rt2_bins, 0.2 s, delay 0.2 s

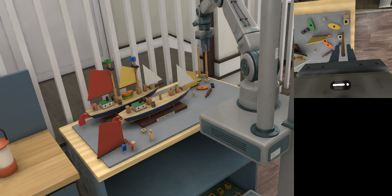R 636 -282 213, 0 0 -100, 0 -100 0, 22. Base. Camera -566 868 703, 78 -46 -42, -55 -82 -13

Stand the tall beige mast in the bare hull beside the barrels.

0 128 128 128 128 128 128 205 128 128 128
